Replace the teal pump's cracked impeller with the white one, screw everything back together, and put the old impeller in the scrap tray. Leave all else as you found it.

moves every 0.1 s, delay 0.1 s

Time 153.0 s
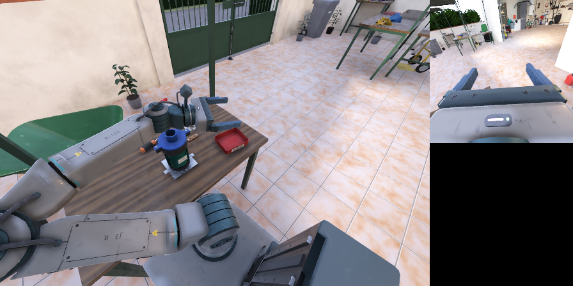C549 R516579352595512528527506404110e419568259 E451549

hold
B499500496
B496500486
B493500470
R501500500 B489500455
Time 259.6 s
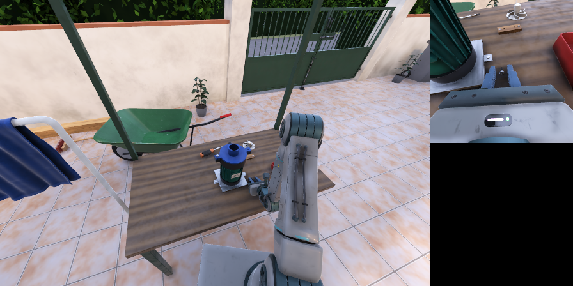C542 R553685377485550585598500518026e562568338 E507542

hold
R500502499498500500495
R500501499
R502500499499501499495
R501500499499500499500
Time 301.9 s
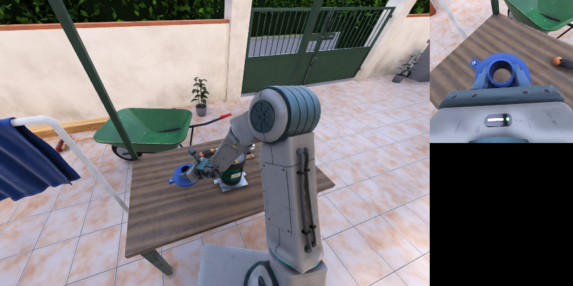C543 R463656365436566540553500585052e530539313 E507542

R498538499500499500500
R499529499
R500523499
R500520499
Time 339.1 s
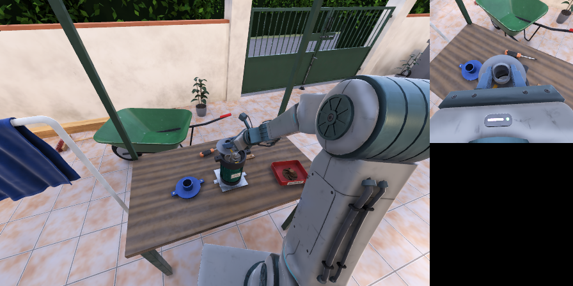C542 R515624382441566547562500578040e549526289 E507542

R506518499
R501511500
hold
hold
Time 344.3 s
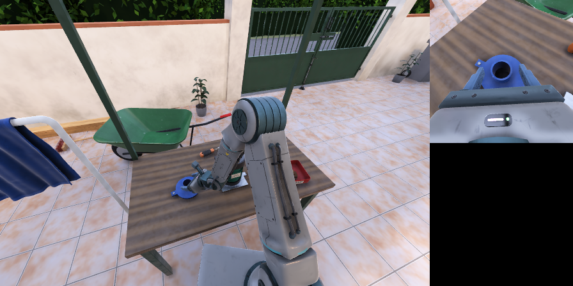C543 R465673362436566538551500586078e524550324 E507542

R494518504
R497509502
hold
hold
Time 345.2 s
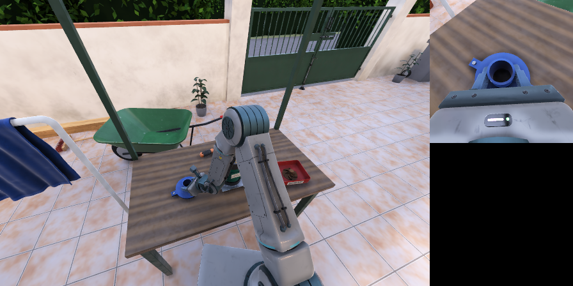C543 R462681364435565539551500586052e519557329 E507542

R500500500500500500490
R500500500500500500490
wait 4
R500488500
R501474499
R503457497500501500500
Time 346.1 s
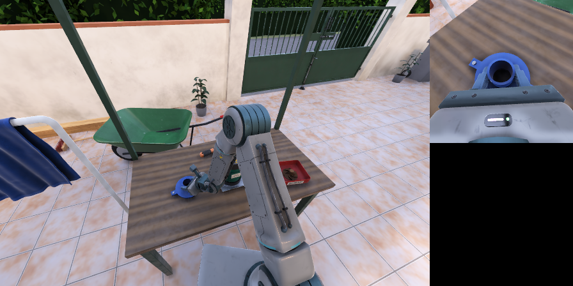C543 R462678364435565539551500586052e520556328 E507542

R507448494500502500500
R510444491500502500500
R513445487500502500500
R517446487500502500500
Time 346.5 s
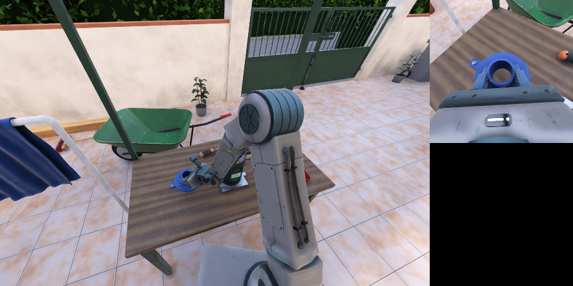C543 R465657361436566540553500585052e527541314 E507542

R520447487500502500500
R524448488500502500500
R526449489500503500500
R531451491500503500500
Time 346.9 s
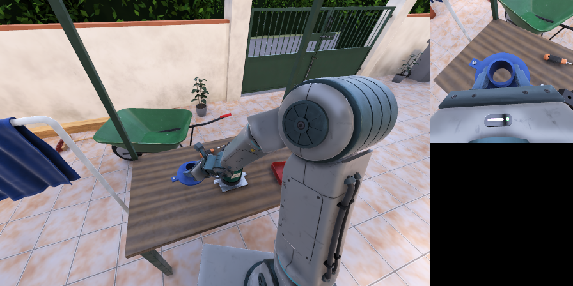C543 R474636356438566542556500583052e537527291 E507542

R534453492500503500500
R539457493500503500500
R542461495500503500500
R546465498500503501500
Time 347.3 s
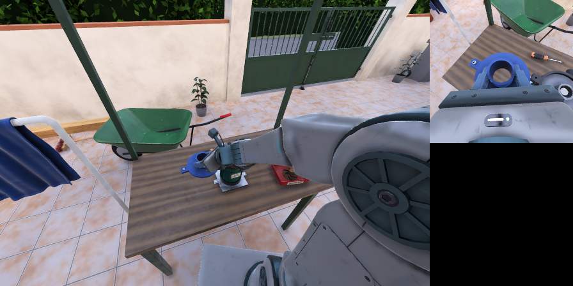C542 R488617353440566545560499580052e539521264 E507542

R549470504
R548478516500502500500
R545487529500503500500
R537499541500503500500
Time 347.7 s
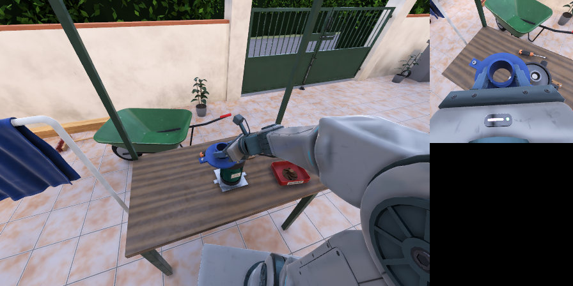C542 R507607357441566548563499578052e537521253 E507542

R530510547500502500500
R521522548500502500500
R515531542500502500500
R508534529500502500500
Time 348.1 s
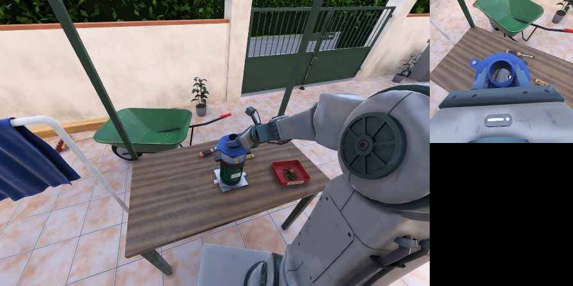C543 R518612375443566549565500576052e544522271 E507542

R504533517
R501528507e513508524
R501521502
R501511500
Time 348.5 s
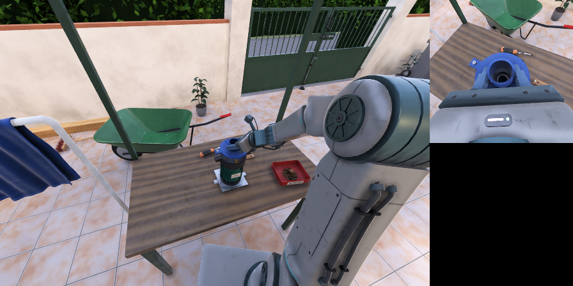C543 R520625381443566550566500575052e550526287 E507542

hold
hold
hold
R500504499500501500500
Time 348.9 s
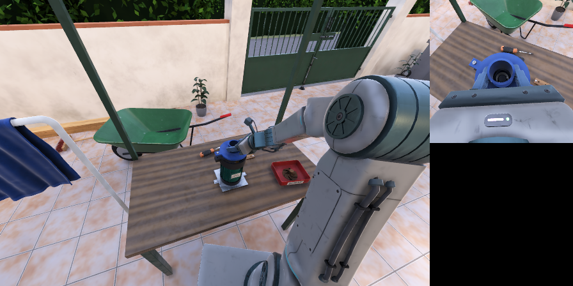C543 R520627381443566550566500575052e552527289 E507542

R500508499
R500510499
R501510500
R500510500
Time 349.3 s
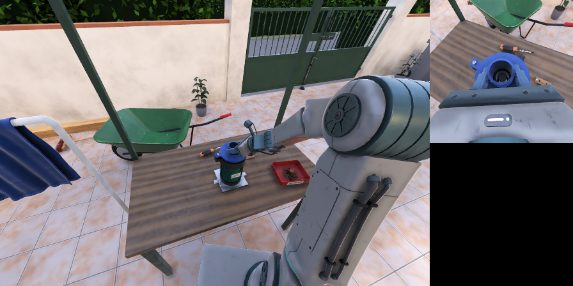C543 R520630381444566550567500575052e552527290 E507542

R500509500
R500505500
hold
hold
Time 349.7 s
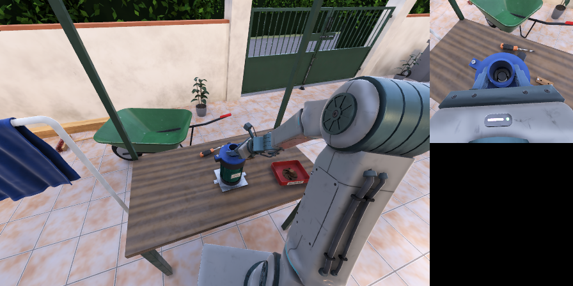C542 R520633381443565550567500575052e554528293 E507542

R500502500500500500526
hold
hold
hold
hold
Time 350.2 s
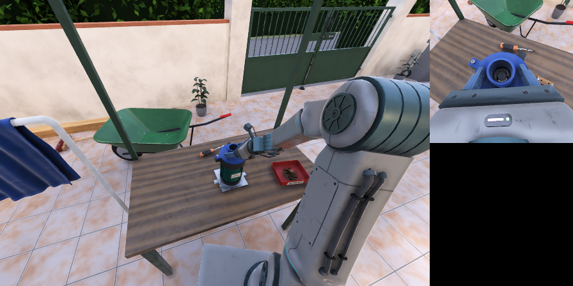C543 R520633381443565550567500575078e554529293 E507542

hold
R503490497
R507479494501500499500
R509468491502498497500
R505464492505494493500
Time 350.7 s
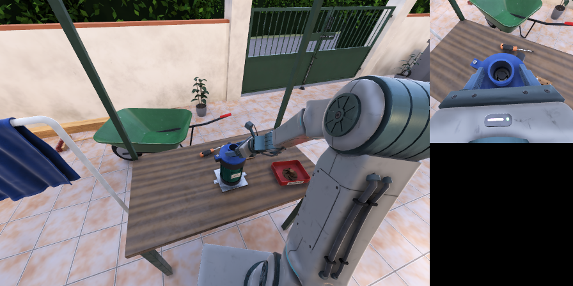C543 R521629380444566551567500575078e552527289 E507542

R490471501510487483500
R472483511516479472500
R461496519519472464500
R461503521520467460500
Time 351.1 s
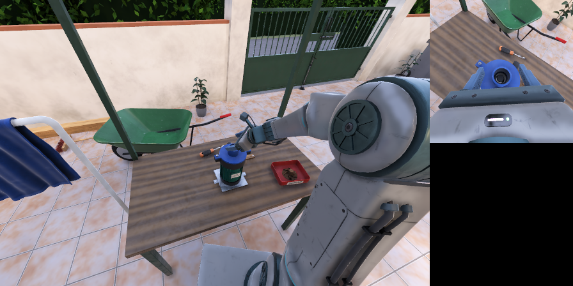C542 R517618380450571550550476583078e547524280 E507542

R465507521519465459500
R468509520517464459500
R470510518514462459500
R472512517511461458500
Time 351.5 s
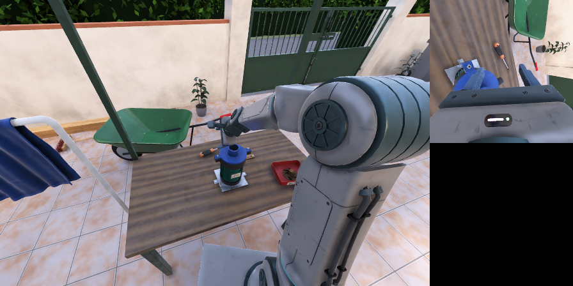C543 R503621389469580551483443580078e540526287 E507542

R475514517509460457500
R476514518507460456500
R477515517503459457500
R478516517500459457500
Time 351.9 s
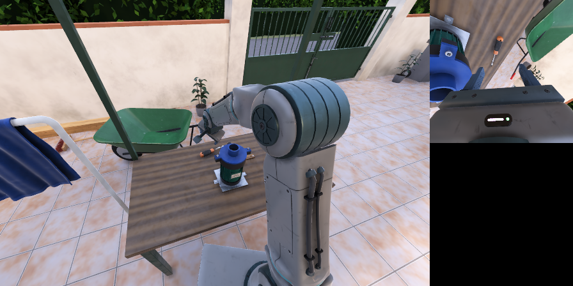C543 R492626396491586550416466542078e526530296 E507542

R481518517497459458500
R481519517495459458500
R483520517492459459500
R483522518489459459500
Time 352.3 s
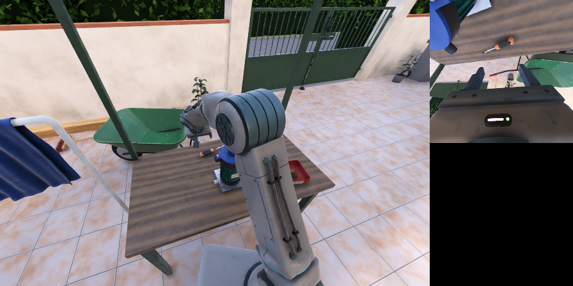C543 R484633403514587548404524485078e514540307 E507542

R486524518486460459500
R487527518483460459500
R490530517480461460500
R493532518478462460500
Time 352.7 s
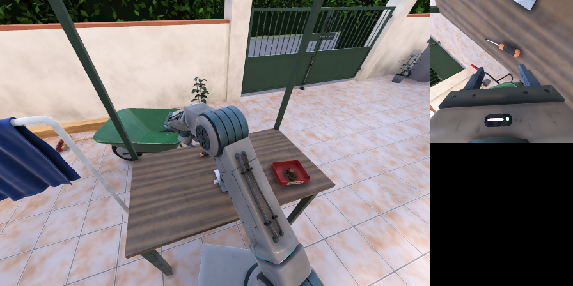C543 R477643410536581546455558432078e503555320 E507542

R497536518476464462500
R500538517475467463500
R505537514477472468500
R508534511480478474500
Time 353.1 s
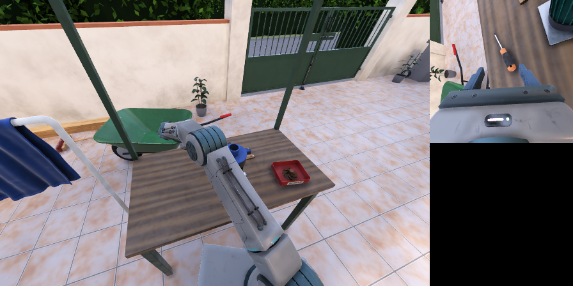C543 R476657418555572542525535409078e494578330 E507542

R509526509485485482500
R508520506490490488500
R504510503495494494500
R502503501
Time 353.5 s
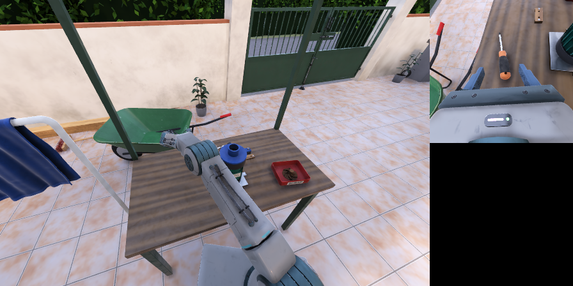C543 R479669422565564541552503414078e490593335 E507542

hold
hold
R503508501500500500480
R507517503500499500500
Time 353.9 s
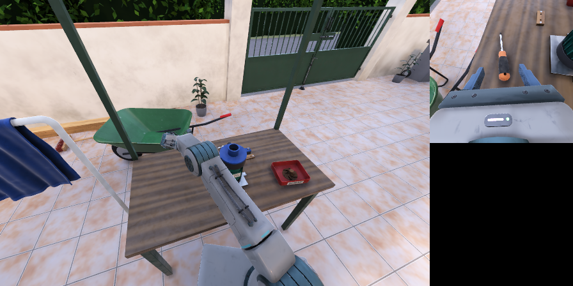C543 R479669422565564542554500416078e490594335 E507542

R512526505
R514528506500498500500
R512526506
R509522505
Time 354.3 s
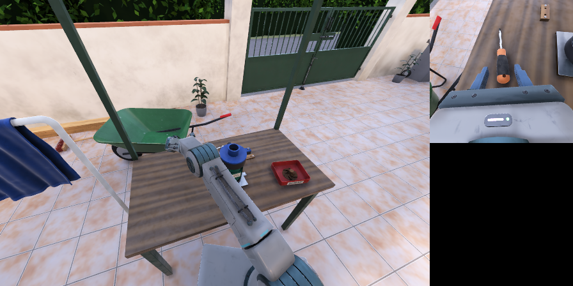C543 R483678424564564542555500416058e491598337 E507542

R506516504
R504512502
R502506501
hold
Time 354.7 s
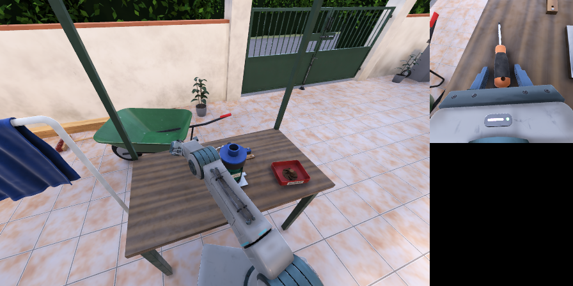C543 R486686425564564543556500417058e492603338 E507542

hold
R500501500500500501460
R500500500500500501460
R500500500500500500460
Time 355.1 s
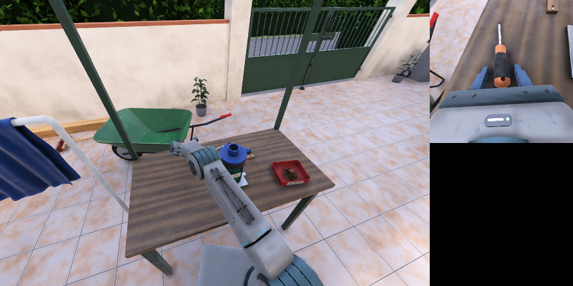C542 R486686425564564543555500417041e492603338 E507542

R500499500500500500467
hold
hold
hold
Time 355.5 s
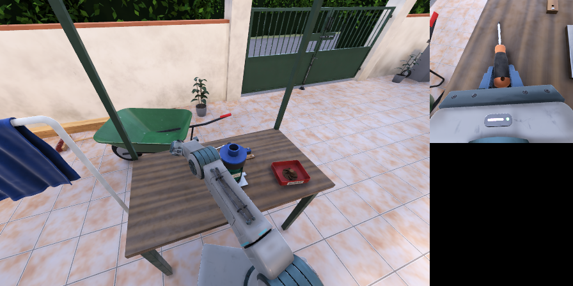C543 R486686425564564543556500417032e492603338 E507542

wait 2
R500491500
R500481500
R500470499499500500500
R500464497498500501500
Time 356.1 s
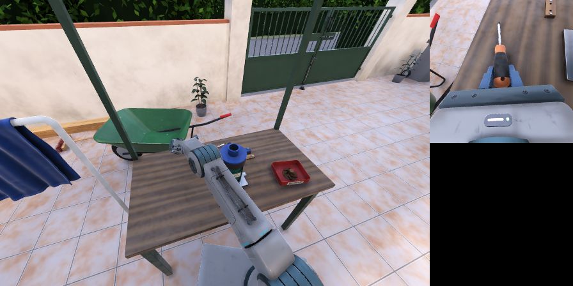C543 R486681425564564543556500417032e493600338 E507542

R498455493498499502500
R496450487497499503500
R494448482495499503500
R494449478494499503500
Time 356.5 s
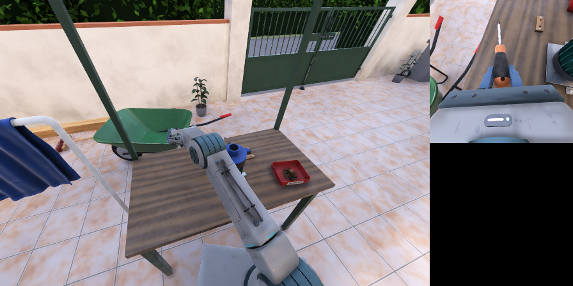C542 R485663422561568541557499418032e495585335 E507542

R494451474494499504500
R495452472494499505500
R496454470493499506500e521459483
R496455468492498506500
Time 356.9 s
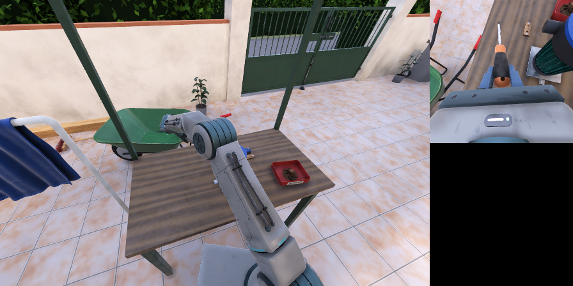C543 R483643411555575536559496419032e501566328 E507542

R497456465491498507500
R498457464490497508500
R500459463489497509500
R501460462488497510500
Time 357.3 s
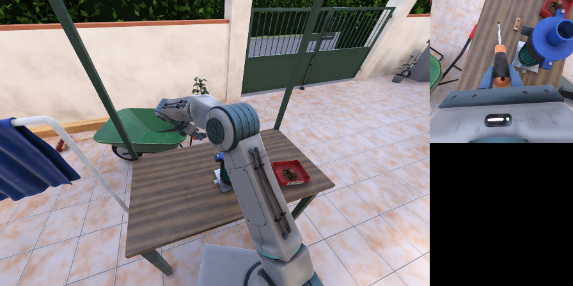C543 R481625397546585528562492422032e510551319 E507542

R503460460487496511500
R505460460486496512500
R508461459486495513500
R509462459485495514500
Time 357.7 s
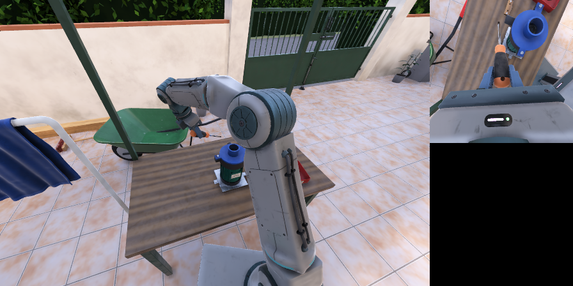C542 R483608380530594513568489428032e521538309 E507542

R513464459485494515500
R517465460484494517500
R523466461484494518500
R528469463485494518500
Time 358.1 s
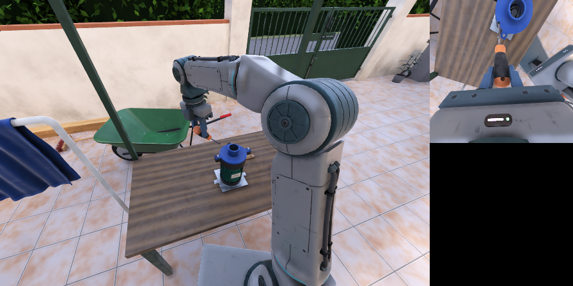C543 R488594363508600494576490436032e533529296 E507542

R535478471486494518500
R540488481487494516500
R535503498490496512500
R525515510494497507500
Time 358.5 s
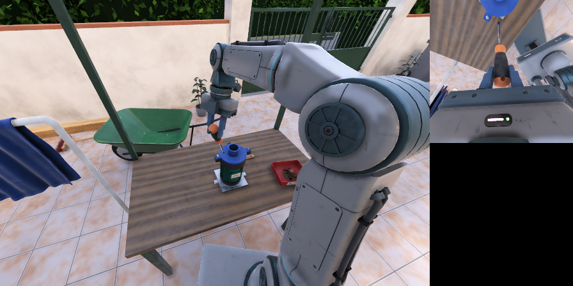C542 R502586353485596475583498444032e541525285 E507542

R515519516497499503500
R511516515
R509509513
R508504512501500500500
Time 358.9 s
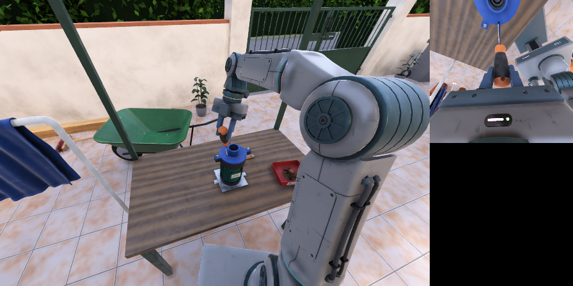C543 R508593358481594471583500445032e544527291 E507542

R509500514504500498500
R511498517508500495500
R514499521513500491500
R517501525517500488500
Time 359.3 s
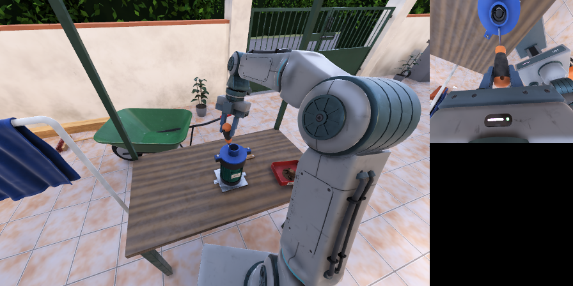C542 R512593365485596478583500445032e545528293 E507542

R516503523517500488500
R513504518515500491500
R509507512510500494500
R505507506506500496500
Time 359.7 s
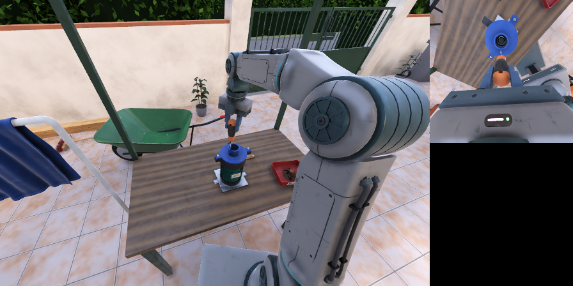C542 R518595373498600498584501445032e544527290 E507542

R502505503
R501502501
hold
hold
R497494498
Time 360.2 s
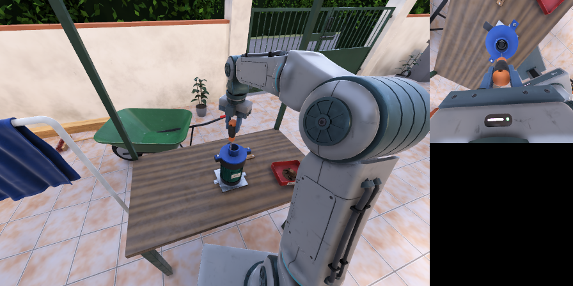C542 R518596374500600501584501445031e543526289 E507542

R491487495501497499500
R477482495501488499500
R466484497500480499500
R466493500499481500500
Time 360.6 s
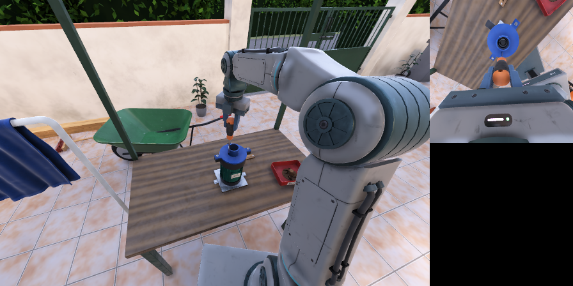C542 R512591372501600502589500454031e541526289 E507542

R475500501499487500500
R488501500500494500500
hold
hold
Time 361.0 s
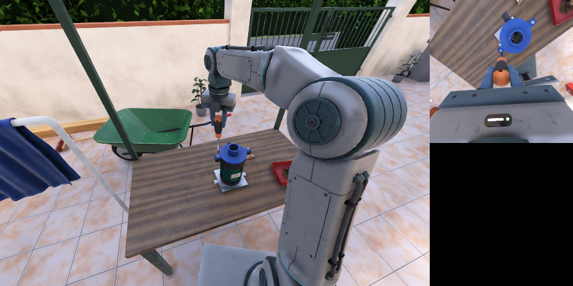C543 R504590372501600501595499469031e540527292 E507542

R500500500500500501500
hold
hold
R499506500
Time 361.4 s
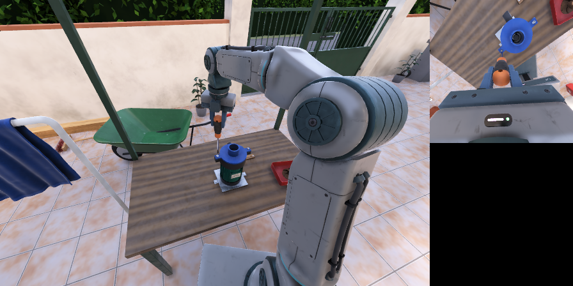C543 R504590372500600501595500469031e540527292 E507542

R498511500
R498513500
R499510500500504501500
R499506500500525501500
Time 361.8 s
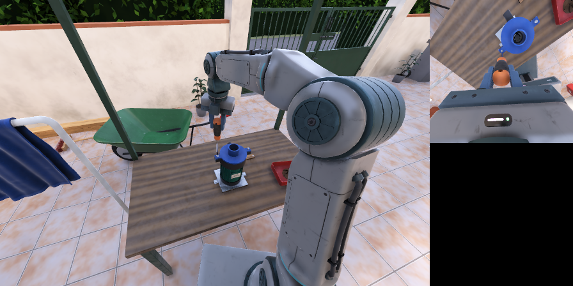C543 R503594372500600501595500469031e540527292 E507542

R498503500499547501500
R498504501499560501500
R499502501499563502500
R500502500499564502500
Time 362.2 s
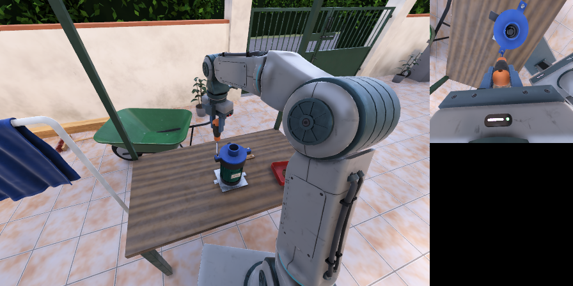C543 R503595373502600502565500424031e539527292 E507542

R499503501499564502500
R499503501499564502500
R499503501499564502500
R499503501499564502500
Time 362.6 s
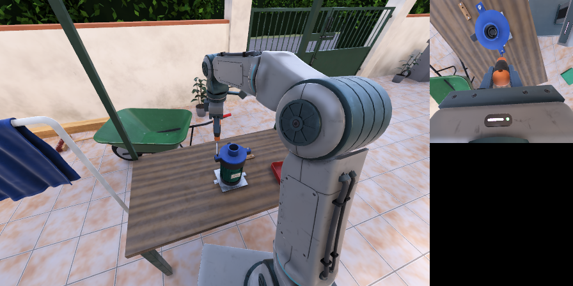C542 R503595373502600501482501402031e536527292 E507542

R500503500500563502500
R500503500500563502500
R500503500500564502500
R500503500499564502500
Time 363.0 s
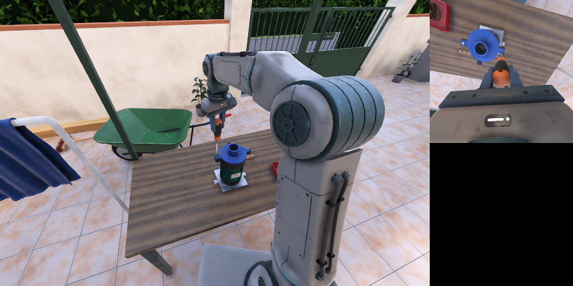C542 R503595374502600500412502453031e534528292 E507542

R500503500500564502500
R500503500500564502500
R500503500500564502500
R500503500500563502500
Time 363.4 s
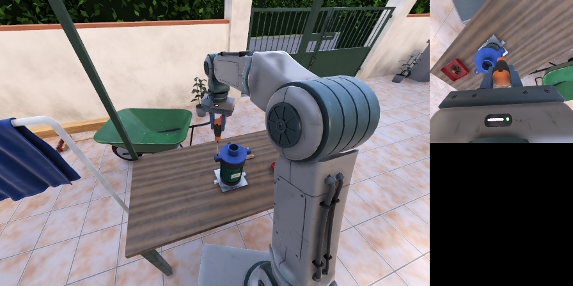C542 R504595373501600499408502540031e532528292 E507542

R499502499500563502500
R499502499500564502500
R499502499500564502500
R499502499500564502500
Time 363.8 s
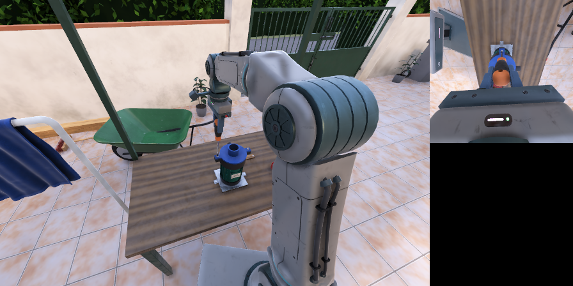C542 R504595373500600499473501596031e530527290 E507542

R499501499500559501500
R499496500500533501500
R499490500500501501500
R500489500500470500500
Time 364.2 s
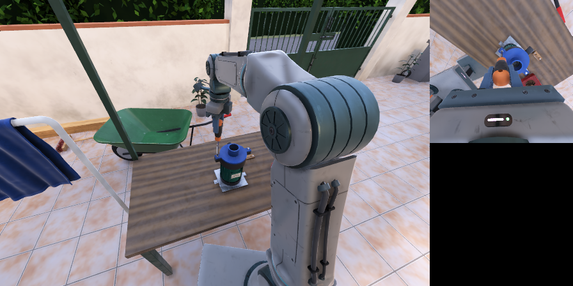C543 R504595373499600500545501589031e529527289 E507542

R501493500501450500500
R501497501500440499500
R501499502500439499500
R500500502500438499500
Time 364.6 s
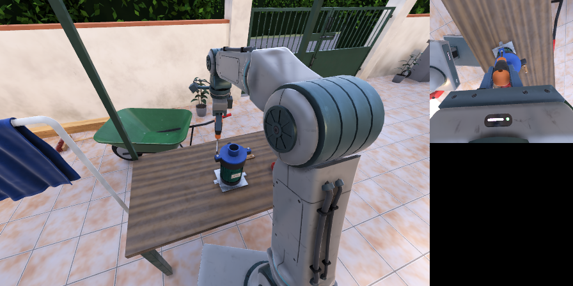C543 R504592373499600499488501599031e531527289 E507542

R499500501500438500500
R499500500500438500500
R499500501500439499500
R499500501501439499500
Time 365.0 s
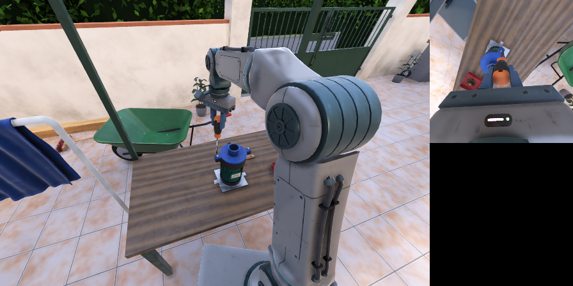C543 R503592373499600498416500554031e532527291 E507542

R499499500501438499500
R499499499500438499500
R499500499500438499500
R499500500500438499500
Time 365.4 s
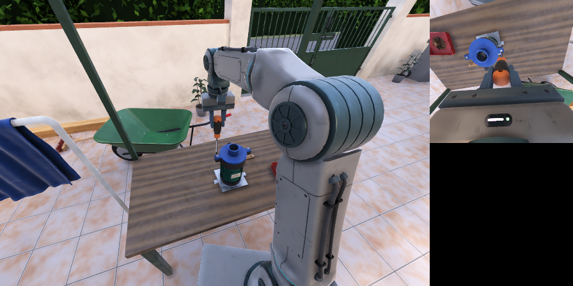C542 R503592373501600499405501470031e534527292 E507542

R500500499500438500500
R499499499500438500500
R499500499500439499500
R499500499501439499500
